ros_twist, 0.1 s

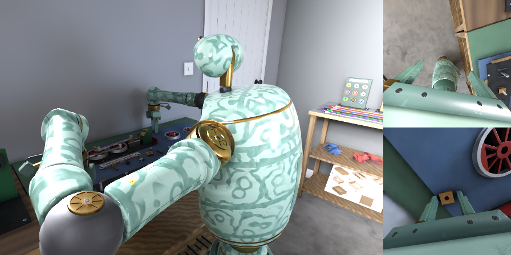R 609 -434 26, 1 0 -100, -70 71 0, 46. L 361 367 124, -1 -1 -100, 58 -82 0, 110. Base. Camera -58 717 508, 33 -88 -33, -93 -36 1

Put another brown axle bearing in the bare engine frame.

right_twist: {linear: {x: 0.007, y: -0.009, z: 0.002}, angular: {x: 0.00, y: 0.00, z: 0.00}}
right_gripper: {position: 0.014}
left_twist: {linear: {x: 0.000, y: 0.000, z: 0.000}, angular: {x: 0.00, y: 0.00, z: 0.00}}
left_gripper: {position: 0.110}
cmd_vel: {linear: {x: 0.000, y: 0.000}, angular: {z: 0.00}}
